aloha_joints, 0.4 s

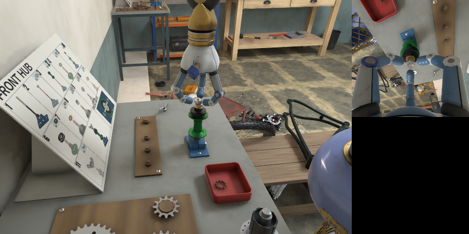R joints 62 19 22 109 -9 53 29, 361 -293 143, 0 -1 -100, 42 -91 1, 30, tips 0 -23 133, 20 12 133, -20 11 133. Torso joints 490. Base. Camera 619 216 451, -31 -79 -53, -93 37 -1
[1.087, 0.331, 0.378, 1.901, -0.156, 0.934, 0.508, 0.21, 0.000, -0.023, 0.133, 0.020, 0.012, 0.133, -0.020, 0.011, 0.133, 0.490, 0.000, 0.000, 0.000]

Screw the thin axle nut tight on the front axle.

[1.234, 0.359, 0.559, 1.898, -0.238, 0.948, -0.416, 0.20, 0.000, -0.022, 0.133, 0.019, 0.011, 0.133, -0.019, 0.011, 0.133, 0.489, 0.000, 0.000, 0.000]
